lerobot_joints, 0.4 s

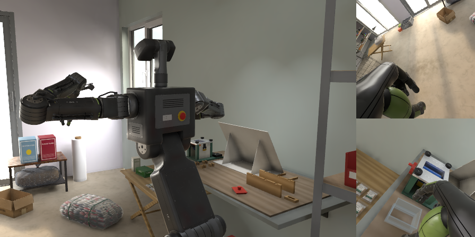R joints 46 70 -63 122 39 -107 145, 388 -411 140, 22 -1 -98, -9 -100 -1, 70, tips 15 4 124, 23 89 126, 6 90 125, -10 40 66, -22 39 59. L joints 85 88 -56 144 78 -97 71, 330 329 353, 0 1 -100, -94 -34 -1, 9, tips 15 -29 124, 15 -64 125, 7 -44 74, -10 -40 66, -22 -39 60. Torso joints 466. Base. Camera -1078 852 571, 75 -65 -14, -66 -75 0
{"right_j1.pos": 45.6, "right_j2.pos": 70.4, "right_j3.pos": -63.1, "right_j4.pos": 121.9, "right_j5.pos": 39.1, "right_j6.pos": -107.2, "right_j7.pos": 145.3, "right_grip.pos": 73, "right_thumb_x.pos": 14.8, "right_thumb_y.pos": 4.4, "right_thumb_z.pos": 124.4, "right_index_x.pos": 23.5, "right_index_y.pos": 89.1, "right_index_z.pos": 125.6, "right_middle_x.pos": 6.3, "right_middle_y.pos": 89.6, "right_middle_z.pos": 125.0, "right_ring_x.pos": -9.9, "right_ring_y.pos": 39.9, "right_ring_z.pos": 65.8, "right_little_x.pos": -21.6, "right_little_y.pos": 39.3, "right_little_z.pos": 59.3, "left_j1.pos": 85.4, "left_j2.pos": 88.3, "left_j3.pos": -55.7, "left_j4.pos": 143.8, "left_j5.pos": 77.8, "left_j6.pos": -97.1, "left_j7.pos": 70.7, "left_grip.pos": 10, "left_thumb_x.pos": 15.1, "left_thumb_y.pos": -29.5, "left_thumb_z.pos": 124.2, "left_index_x.pos": 15.4, "left_index_y.pos": -64.1, "left_index_z.pos": 125.4, "left_middle_x.pos": 6.6, "left_middle_y.pos": -43.9, "left_middle_z.pos": 74.3, "left_ring_x.pos": -10.2, "left_ring_y.pos": -40.0, "left_ring_z.pos": 65.6, "left_little_x.pos": -21.7, "left_little_y.pos": -38.9, "left_little_z.pos": 59.5, "t1.pos": 466.4, "forward.pos": 0.0, "left.pos": 0.0, "turn_left.pos": 0.0}

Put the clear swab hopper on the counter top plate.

{"right_j1.pos": 41.5, "right_j2.pos": 71.4, "right_j3.pos": -64.8, "right_j4.pos": 116.6, "right_j5.pos": 35.8, "right_j6.pos": -98.8, "right_j7.pos": 143.8, "right_grip.pos": 73, "right_thumb_x.pos": 14.8, "right_thumb_y.pos": 3.8, "right_thumb_z.pos": 125.0, "right_index_x.pos": 23.4, "right_index_y.pos": 89.1, "right_index_z.pos": 125.6, "right_middle_x.pos": 6.2, "right_middle_y.pos": 89.6, "right_middle_z.pos": 124.9, "right_ring_x.pos": -9.9, "right_ring_y.pos": 40.0, "right_ring_z.pos": 65.8, "right_little_x.pos": -20.7, "right_little_y.pos": 38.8, "right_little_z.pos": 59.8, "left_j1.pos": 85.4, "left_j2.pos": 88.3, "left_j3.pos": -55.7, "left_j4.pos": 143.8, "left_j5.pos": 77.8, "left_j6.pos": -97.1, "left_j7.pos": 70.7, "left_grip.pos": 10, "left_thumb_x.pos": 15.0, "left_thumb_y.pos": -29.7, "left_thumb_z.pos": 124.1, "left_index_x.pos": 15.4, "left_index_y.pos": -63.8, "left_index_z.pos": 125.3, "left_middle_x.pos": 6.6, "left_middle_y.pos": -43.9, "left_middle_z.pos": 74.4, "left_ring_x.pos": -10.2, "left_ring_y.pos": -39.9, "left_ring_z.pos": 65.7, "left_little_x.pos": -21.7, "left_little_y.pos": -39.7, "left_little_z.pos": 58.7, "t1.pos": 466.3, "forward.pos": 0.0, "left.pos": 0.0, "turn_left.pos": 0.0}
